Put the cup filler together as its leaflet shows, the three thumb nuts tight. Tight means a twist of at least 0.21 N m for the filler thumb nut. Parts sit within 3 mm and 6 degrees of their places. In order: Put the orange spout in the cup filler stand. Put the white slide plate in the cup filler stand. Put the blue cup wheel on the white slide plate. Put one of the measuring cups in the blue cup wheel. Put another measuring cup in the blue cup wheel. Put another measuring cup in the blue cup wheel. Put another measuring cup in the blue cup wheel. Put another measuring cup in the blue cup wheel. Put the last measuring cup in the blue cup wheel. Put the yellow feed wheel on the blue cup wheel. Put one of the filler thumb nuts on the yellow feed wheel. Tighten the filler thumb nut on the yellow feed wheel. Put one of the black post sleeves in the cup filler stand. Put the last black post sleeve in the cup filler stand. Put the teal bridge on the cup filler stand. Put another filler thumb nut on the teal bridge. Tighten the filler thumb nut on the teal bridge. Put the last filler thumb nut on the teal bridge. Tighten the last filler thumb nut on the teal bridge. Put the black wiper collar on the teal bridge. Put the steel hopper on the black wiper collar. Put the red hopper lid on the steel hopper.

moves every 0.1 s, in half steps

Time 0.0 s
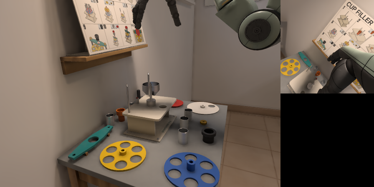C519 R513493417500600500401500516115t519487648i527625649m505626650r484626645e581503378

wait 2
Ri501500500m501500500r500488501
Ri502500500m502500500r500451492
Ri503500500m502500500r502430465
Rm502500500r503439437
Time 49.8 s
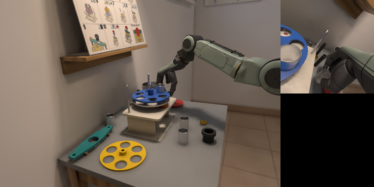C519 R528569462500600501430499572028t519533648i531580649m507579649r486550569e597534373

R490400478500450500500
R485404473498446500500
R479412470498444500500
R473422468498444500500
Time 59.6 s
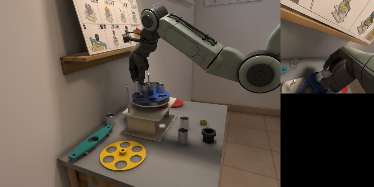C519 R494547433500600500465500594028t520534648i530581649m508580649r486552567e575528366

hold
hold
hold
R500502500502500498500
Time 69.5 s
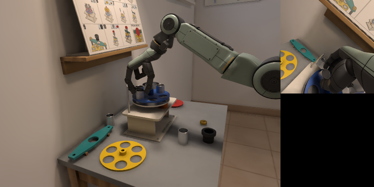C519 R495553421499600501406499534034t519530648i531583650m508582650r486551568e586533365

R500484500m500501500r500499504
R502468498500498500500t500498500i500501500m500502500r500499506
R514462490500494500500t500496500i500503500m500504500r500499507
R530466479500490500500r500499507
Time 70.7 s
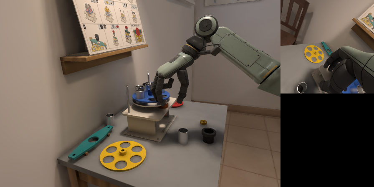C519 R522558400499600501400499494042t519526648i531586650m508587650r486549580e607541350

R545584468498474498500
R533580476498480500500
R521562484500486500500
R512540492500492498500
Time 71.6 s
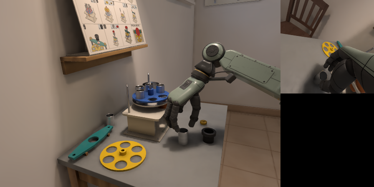C519 R532580392500600500404500473042t519526648i531586650m508587650r486549580e615542342

R500510500
R500520500t500501500i500499500m500498500
R500522500t500504500i500495500m500495500
R500520500t500508500i500492500m500491500
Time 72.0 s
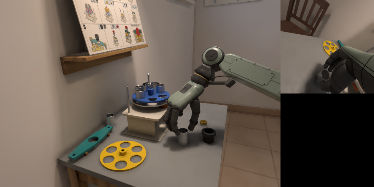C519 R532584392500600500404500473037t519528648i531583650m508583650r486549580e615542342

R500512500t500509500i500496500m500495500
Rt500503500i500495500m500495500
Ri500499499m500498499
Rt501508498i499495499m500495498r500500497
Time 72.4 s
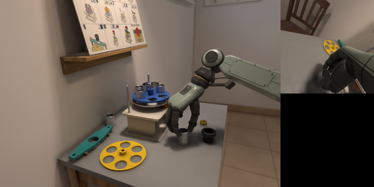C519 R532584392500600500404500473031t519530649i531580650m508580650r486549580e615542342

Rt502516496i499493498m499493497r500500496
Rt502517495m499492497
Rt502517496i499491498m500491497r500500497
Rm500491497r500500497
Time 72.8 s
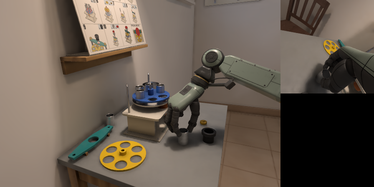C519 R532585392500600500404500473028t520533648i531580650m508579650r487549575e615542341

Rt501516496r500500497
Rr500501497
R500490500r500501497
R498472502
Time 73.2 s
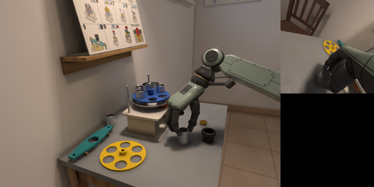C519 R532583392500600500404500473028t520532648i531579650m508579649r486550571e615542342

R491448504500498500500r500501497
R482424509500494500500
R472410517500492500500
R465404524498490500500r500501498
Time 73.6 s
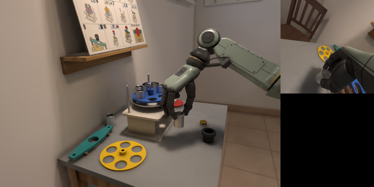C519 R527566395500600501405500469028t520532648i531579650m508579649r486550569e609541348

R460406529498488500500
R455408532500486500500
R452422538500486500500
R451440544498486500500
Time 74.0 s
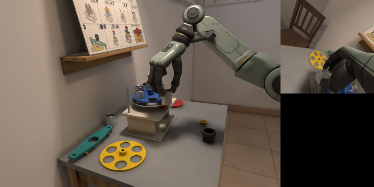C519 R519549401499600500408500460028t520532648i531579650m508579649r486551567e595536364

R452464548498488500500
R453486552500488500500
R460504547502488500500
R473514536502490502500
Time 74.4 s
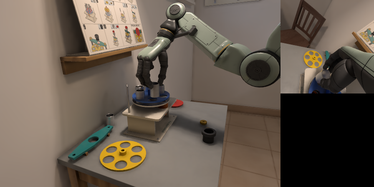C519 R508545413500600500413500451028t520532648i531579650m508579649r486551567e584528376

R484516519502494502500
R495508507
hold
hold
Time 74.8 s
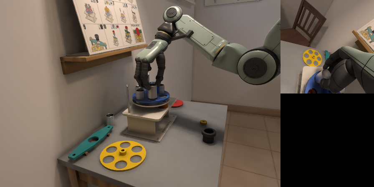C519 R507547415500600500414500449028t520532648i531579650m508579649r486551567e583527378

hold
R500504502498500500500
R498508502496500499500
R498516500
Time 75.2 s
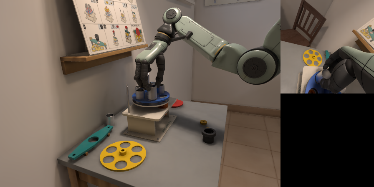C519 R506548415500600498414499449028t520532648i531579650m508579649r486551567e582527378

R500524500
R502526500
R502522500
R500512500
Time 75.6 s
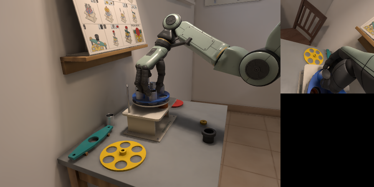C519 R507554415500600498414499449028t520532648i531579650m508579649r486551567e584528377

Rt500517496m500493498
hold
hold
Rt501508498i499496499m500496499
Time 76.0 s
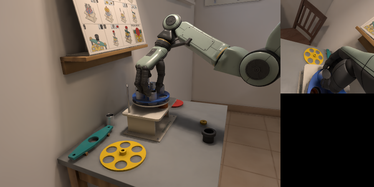C519 R506554415500600499414499449028t519532648i531579650m508579650r486551567e584528377

Rt501500500i500499500m500499500
Rt501499500i500501500m500500499
Rm500501500
R500502500t500500499i500501500
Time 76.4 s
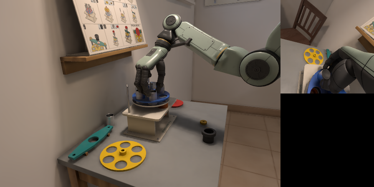C519 R506554415500600499414499449031t519530648i531581650m508580650r486551567e584528377

Rt500499500i500501500m500501500
Rt500498500i500502500m500502500
hold
R500490500i500502500m500502500r500499501
R500474500r500498506
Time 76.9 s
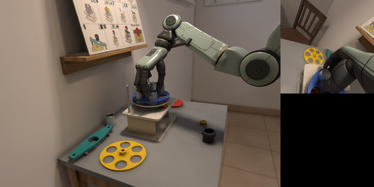C519 R507553415500600498414499449035t519529648i531583650m508582650r486551568e584528377

R498462502498508500500t500497500i499503500m500504500r500497508
R493458503498520500500r500498509
R487464504496534501500r500499506
R482472507494546501500i500501500r500500504
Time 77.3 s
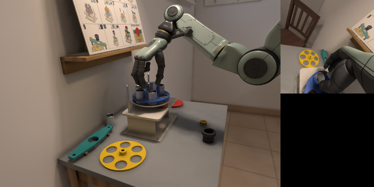C519 R505545416499600497409498459041t519526648i531585650m508586650r487548576e583527377

R480482508493552503500
R480488508495556503500
R480492508495556505500r500500501
R478496508497556506500
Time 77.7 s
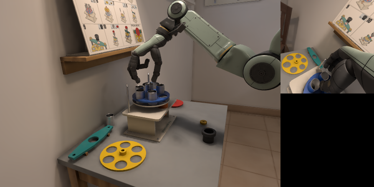C519 R501542417496600493400496498042t519526648i531586650m508586650r486548579e585530373

R476500510497556506500
R476502510497556506500
R473506511499556506500
R467512514499556506500
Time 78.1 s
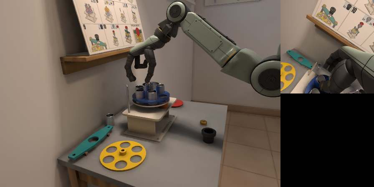C519 R495542420489599493409492541042t519526648i531586650m508586650r486548580e586533366

R460520519501554506500
R452530525501550504500
R449538531502544502500
R448544535504534501500
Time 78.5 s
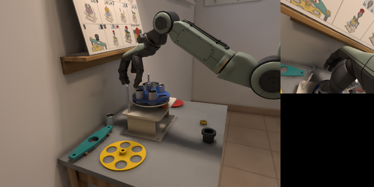C519 R486547425483599498432490573042t519526648i531586650m508586650r486548580e581532363

R447554535504528499500
R443564534504526499500
R444568526505528497500
R449564513503528494500
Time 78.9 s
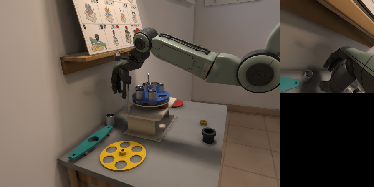C519 R473561433485599504452489587042t519526648i531586650m508586650r486548580e572527365

R453556503502530492500
R458552498501530494500
R463550493503528494500
R469548490503524496500
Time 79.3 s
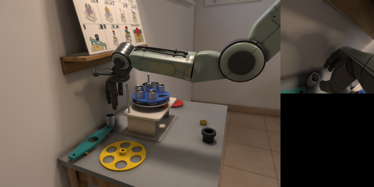C519 R463573434491599507473490596042t519526648i531586650m508586650r486548580e559519366

R475540491500518498500
R485532493500512498500
R493516497
R498504498500502500500
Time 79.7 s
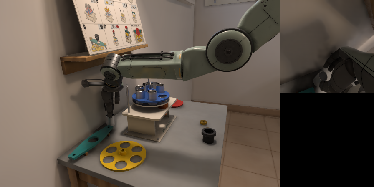C519 R460580432493599509482490598042t519526648i531586650m508586650r486548580e552513366

hold
hold
R500512500
R500522500t500501501i500498500m500498500
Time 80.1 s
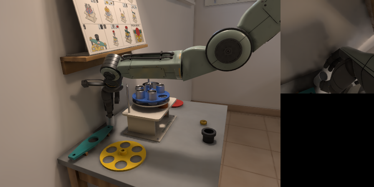C519 R460580432493599509482490598042t519526648i531586650m508586650r486548580e552513366

R500524500t500504501i500495500m500494500
R500520500t500508500i500495500
R500512498t500506500i500495500m500495500
Rt500506500i500495500m500494500
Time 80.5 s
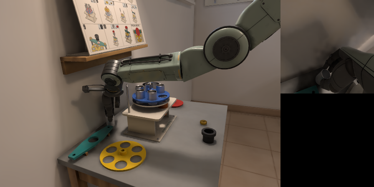C519 R460585432493599509482490598031t519531649i531582650m508581650r486548580e551511366

R500500500t500503499i500498499m500498499
Rt501510498i499496499m500496498r500501497
Rt502517495i499493498m500494497r500500496
Rt502518495i499492498m500492497
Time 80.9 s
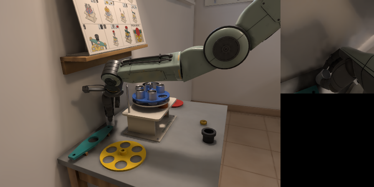C519 R460585432493599509482490598029t519532649i531580650m508580650r486549577e551511366

Rt502518495i499490498m499491497r500500497
Rr500500497
Rr500500497
Rm500491497r500501497
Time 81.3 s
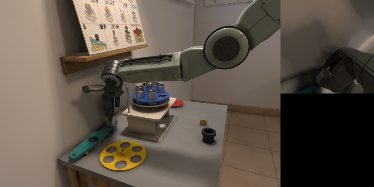C519 R460585432493599509482490598028t519533648i531580650m507579650r487548573e551511366

R500496498r500501497
R501482496
R503464493502498500500r500501497
R509448487504494501500
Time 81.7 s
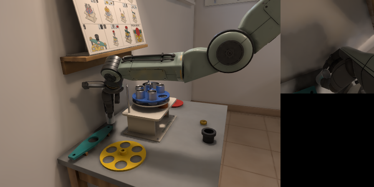C519 R460581431493599509482490598028t519533648i531580650m508579650r486550570e553514365

R511436484506490501500
R518436489507484503500r500501498
R525444499507478505500
R534452513506472509500
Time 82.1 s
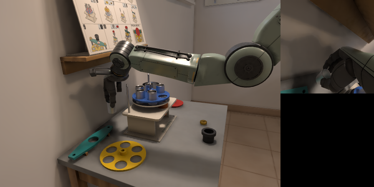C519 R464566430487598514468483593028t519533648i531580650m508579650r486551567e563522362

R543454522506468511500
R551456520506468513500
R553454510505470515500
R552452494504476513500
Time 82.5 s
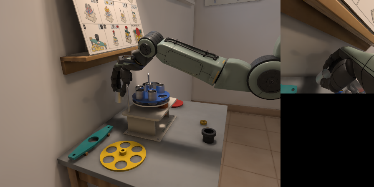C519 R475555433474596514450475583028t519533648i531580650m508579650r486551567e578531361

R551450479502482511500
R548444471501486506500
R546438464499488504500
R548438464498488500500
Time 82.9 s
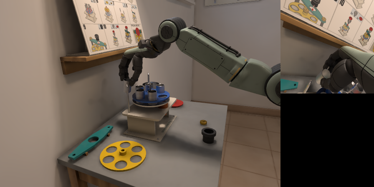C519 R485542425468594511442471576028t519533648i531580650m508579650r486551567e589536357

R551444469497488493500
R556454472496486489500
R564468474494484487500
R571484479495482485500
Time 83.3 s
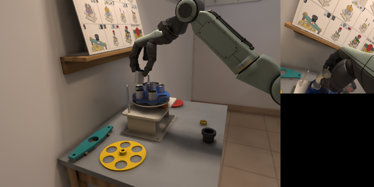C519 R499533419474596506432477569028t519533648i531580650m508579650r486551567e592537357

R572498485495482483500
R565514498497484485500
R557528511497486485500
R546542517499488485500
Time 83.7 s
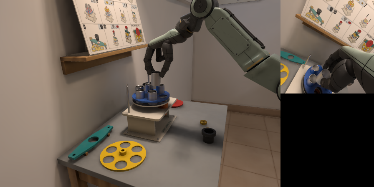C519 R513537419484599503422486561028t519533648i531580650m508579650r486551567e598538357

R535550519498490489500
R524548515500492492500
R512540510
R505522505500498498500
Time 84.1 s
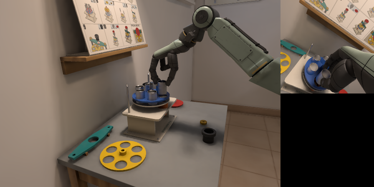C519 R518546422489599502418490557028t519533648i531580650m508579650r486551567e602539355

R502508502
hold
hold
R500500500
R502504500498500502500
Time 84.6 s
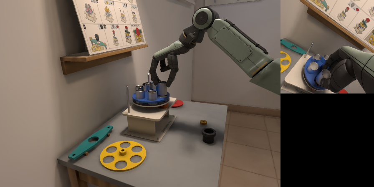C519 R518547422489599501418490557028t519533648i531580650m508579650r486551567e602539355

R502508500
R500512500498500502500
R500518500
R502524500
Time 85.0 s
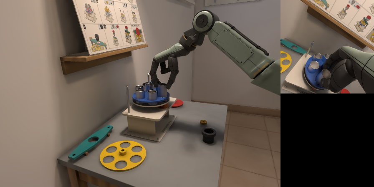C519 R518550422488599500418490557028t519533648i531580650m508579650r486551567e603539355

R500522498
R500516500
R500510500
hold
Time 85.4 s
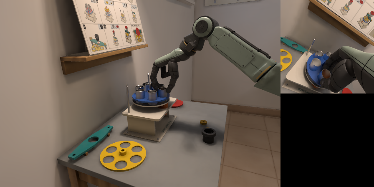C519 R518554422488599500418490557028t519533648i531580650m508579650r486551567e604540353

hold
R500500500
Rt500513497i499492498m500494498
Rt500504499i500497499m500498499
Rt500499500i500501500m500501500
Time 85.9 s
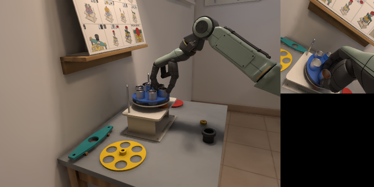C519 R518554422488599500418490557029t519532649i531580650m508580650r486551567e604540353

hold
Ri500501500m500501500
Rt500499500i500501500m500501500
Rt500497500i500503500m500503500
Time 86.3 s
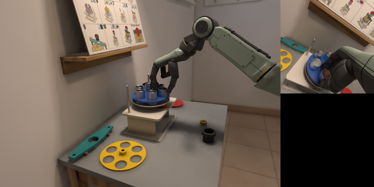C519 R518554422488599500418490557032t519531649i531582650m508581650r486551567e604540353

hold
hold
Rr500498504
R500498500r500497507
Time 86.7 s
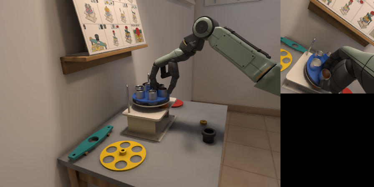C519 R518554422488599500418490557037t519528649i531585650m508584650r486551568e604540353

R500484500i499499500r500497508
R500470498r500499507
R498460487500498500500r500500505
R494458477500496500500r500501504
